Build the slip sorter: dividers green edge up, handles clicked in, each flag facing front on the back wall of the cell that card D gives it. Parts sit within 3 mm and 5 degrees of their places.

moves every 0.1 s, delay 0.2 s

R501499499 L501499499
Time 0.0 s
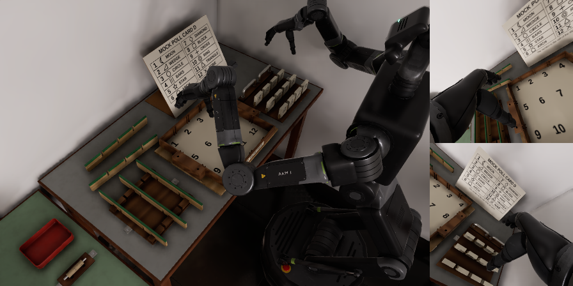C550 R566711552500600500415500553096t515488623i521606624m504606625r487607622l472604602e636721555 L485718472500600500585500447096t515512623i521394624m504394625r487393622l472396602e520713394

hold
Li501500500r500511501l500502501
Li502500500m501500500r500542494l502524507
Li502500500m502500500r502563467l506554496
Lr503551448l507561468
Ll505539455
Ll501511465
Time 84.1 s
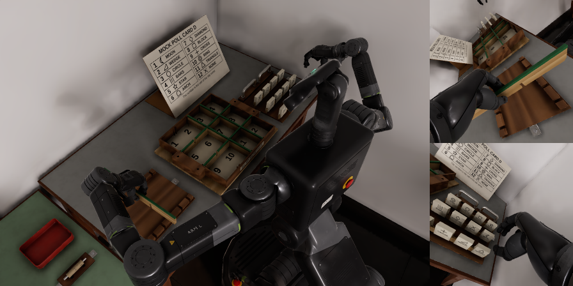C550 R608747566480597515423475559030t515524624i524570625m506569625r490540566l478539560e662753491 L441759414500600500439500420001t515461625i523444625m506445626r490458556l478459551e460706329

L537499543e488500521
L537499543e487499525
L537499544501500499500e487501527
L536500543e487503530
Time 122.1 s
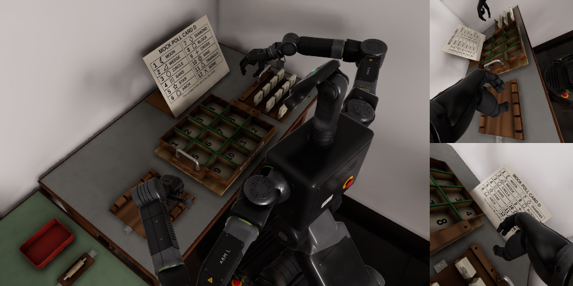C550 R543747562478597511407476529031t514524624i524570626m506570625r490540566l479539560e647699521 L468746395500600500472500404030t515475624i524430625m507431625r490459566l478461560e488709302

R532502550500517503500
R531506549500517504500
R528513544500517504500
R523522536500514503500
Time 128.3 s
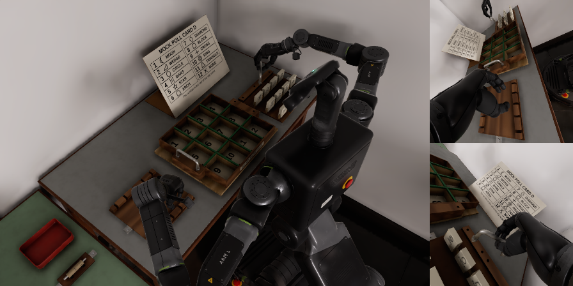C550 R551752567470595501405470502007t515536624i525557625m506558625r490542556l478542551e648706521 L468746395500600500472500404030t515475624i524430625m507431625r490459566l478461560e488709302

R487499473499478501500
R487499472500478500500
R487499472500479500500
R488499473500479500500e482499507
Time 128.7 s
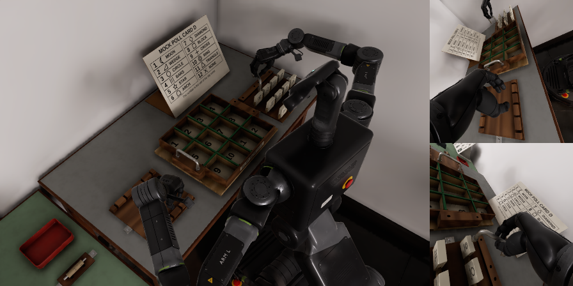C550 R547752557470595492408469477007t515536624i525557625m506558625r490542556l478542551e643707523 L468746395500600500472500404030t515475624i524430625m507431625r490459566l478461560e488709302

R488500473499479500500
R488499474499479501500
R488500475499479500500
R489500478500479500500
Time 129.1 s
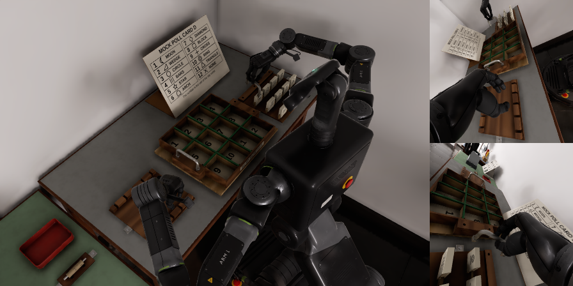C550 R542752545473595483420468449007t515536624i525557625m506558625r490542556l478542551e636708525 L468746395500600500472500404030t515475624i524430625m507431625r490459566l478461560e488708302

R490500480500479500500
R491501481500480501500t503519493i497488496r500501500
R491502479500483501500e480500504
R492505480500489500500
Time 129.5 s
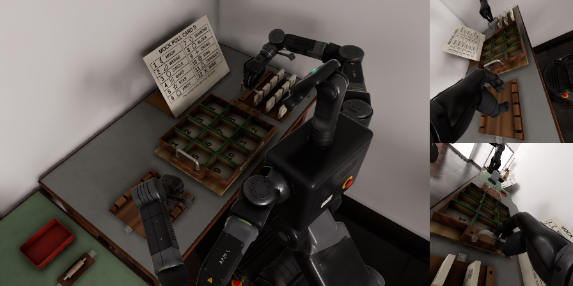C550 R538752536479595476438468429007t515535624i524557626m506558625r490543556l478542551e627709528 L468746395500600500472500404030t515475624i524430625m507431625r490459566l478461560e488708302

R494508485
R496508491
hold
hold
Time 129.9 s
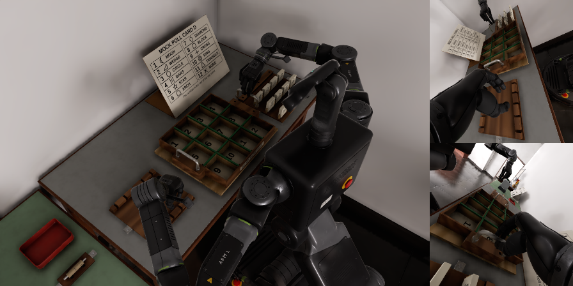C550 R536755531481595475442468425007t515535624i524557626m506558625r490543556l478542551e623710528 L468746395500600500472500404030t515475624i524430625m507431625r490459566l478461560e488709302

hold
hold
hold
R501499500500499500500
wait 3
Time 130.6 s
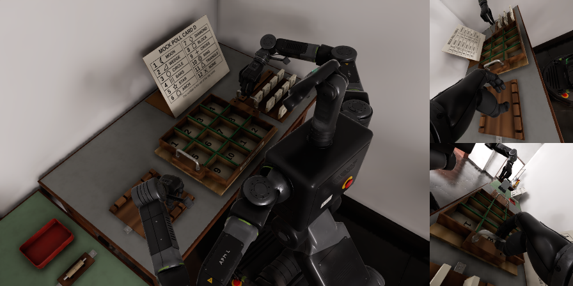C550 R536755531481595475443468424007t515535624i524557626m506558625r490543556l478542551e623710528 L468746395500600500472500404030t515475624i524430625m507431625r490459566l478461560e488709302

R499500500499501500500
R497500499498501500500
R496500499497501499500
R495500499497500499500
R496500499497500499500
R497500499
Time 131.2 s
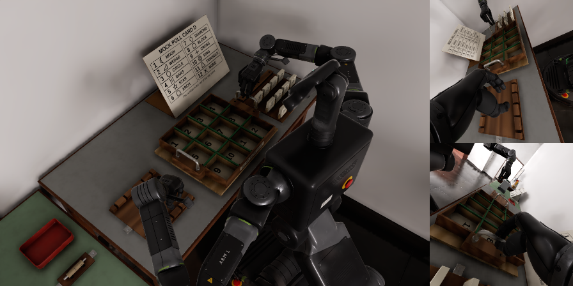C550 R535755530481594472442467426007t515535624i524557626m506558625r490543556l478542551e621711528 L468746395500600500472500404030t515475624i524430625m507431625r490459566l478461560e488708302

R498500499
R499501499
R500502500
R500503500t504520493i497488495m500493497
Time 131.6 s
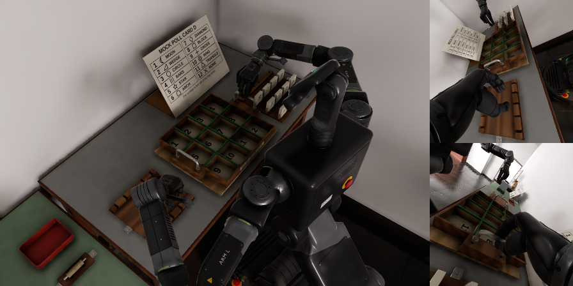C550 R533756530482594470442465426007t515535624i524557626m506558625r490543556l478542551e620711528 L468746395500600500472500404030t515475624i524430625m507431625r490459566l478461560e488708302

R500503500
R500503500
R501503500
R501505501
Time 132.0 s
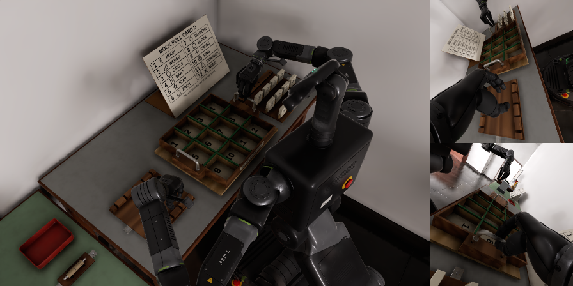C550 R533757529482594470442465426007t515535624i523557626m506558625r490543556l478542551e620712528 L468746395500600500472500404030t515475624i524430625m507431625r490459566l478461560e488708302

R500499501
hold
hold
hold
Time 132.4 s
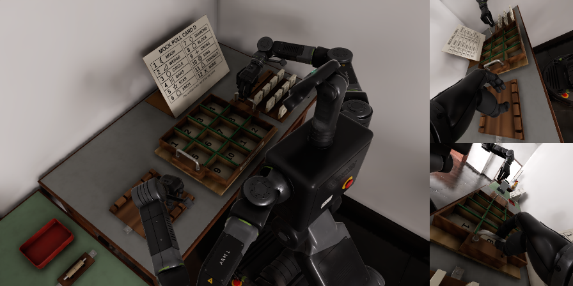C550 R533757530482594470442465426007t515535624i523557626m506558625r490543556l478542551e620712528 L468746395500600500472500404030t515475624i524430625m507431625r490459566l478461560e488709302

R501500500
hold
R501499500
R502495501
R504492502
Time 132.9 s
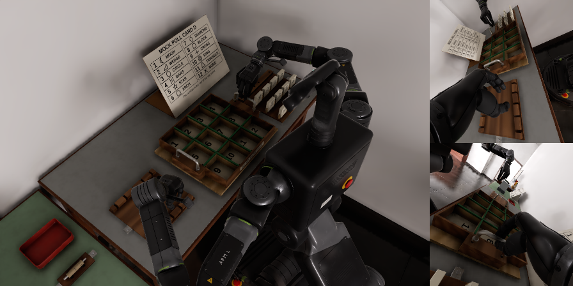C550 R533757530482594470442465426007t515535624i523557626m506558625r490543556l478542551e620712528 L468746395500600500472500404030t515475624i524430625m507431625r490459566l478461560e488709302

R507493503
R509497503
R507499503
hold
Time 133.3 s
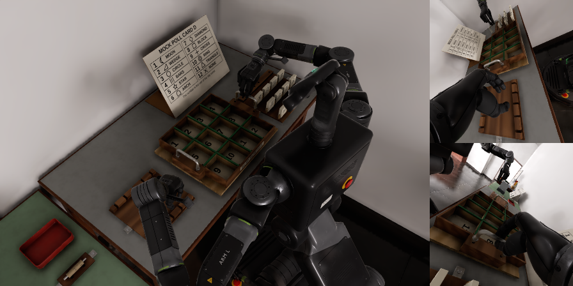C550 R536755530482594470442465426007t515535624i523557626m506558625r490543556l478542551e622711528 L468746395500600500472500404030t515475624i524430625m507431625r490459566l478461560e488709302

hold
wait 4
R499499500
R497499499501500500500
R495500498502500499500
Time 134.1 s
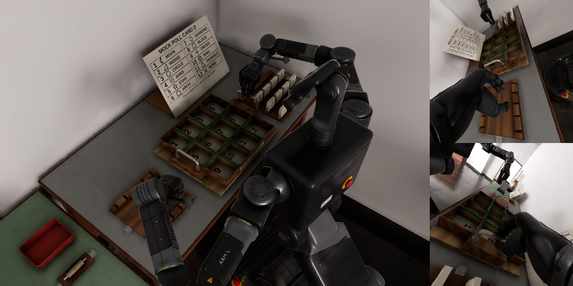C550 R536755531482594470442465426007t515535624i523557626m506558625r490543556l478542551e622711528 L468746395500600500472500404030t515475624i524430625m507431625r490459566l478461560e488708302

R494500497
R495500498
R496500499501500500500
R497501499
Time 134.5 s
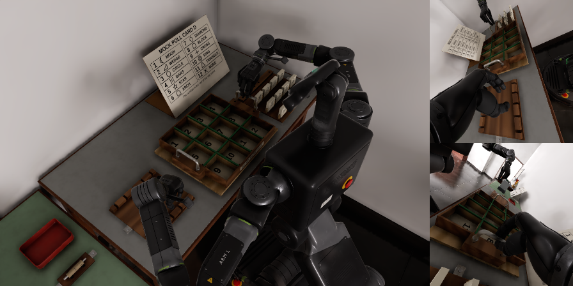C550 R534755530483594472441467426007t515535624i523557626m506558625r490543556l478542551e621711528 L468746395500600500472500404030t515475624i524430625m507431625r490459566l478461560e488708302

R498501499
R500502500
R500502500
R501503500
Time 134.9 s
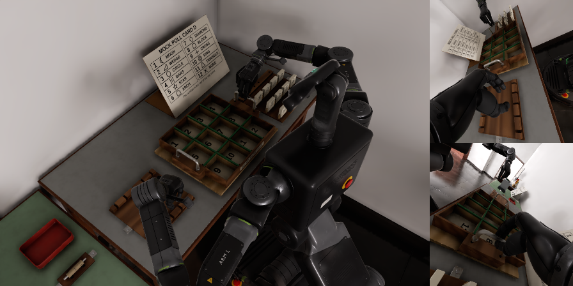C550 R533756530483595473441468426007t515535624i523557626m506558625r490543556l478542551e620711528 L468746395500600500472500404030t515475624i524430625m507431625r490459566l478461560e488708302

R500503500
R501504501
R500504500
R500505500
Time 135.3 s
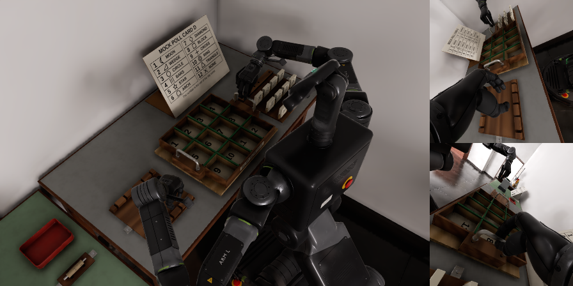C550 R533757530483595473441468426007t515536624i523557626m506558625r490543556l478542551e620712528 L468746395500600500472500404030t515475624i524430625m507431625r490459566l478461560e488708302

R500504500
R501503501t502519493
hold
hold
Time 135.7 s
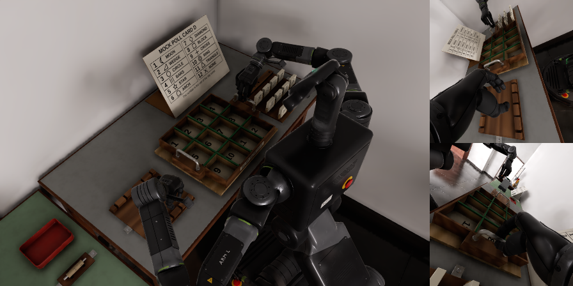C550 R533759530483595473441468426007t515535624i523557626m506558625r490543556l478542551e620713528 L468746395500600500472500404030t515475624i524430625m507431625r490459566l478461560e488709302

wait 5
Rt501511497i499493497m500496499
Rt500501500i500499500m500499500
Rt500499500i500501500m500501500
Rt500499500i500502500m500502500
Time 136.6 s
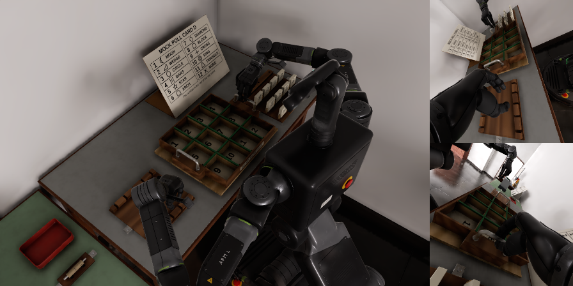C550 R533759530483595473441468426009t515534625i524558626m506559625r490543556l478542551e620713528 L468746395500600500472500404030t515475624i524430625m507431625r490459566l478461560e488708302

Rt500498500i500502500m500502500
Rt500498500i500502500m500503500
Rt500496500i499503500m500504500
Rt500498500i500504500m500502500r500498503l500499503
Rm500501500r500499503
Rr500498507l501498506
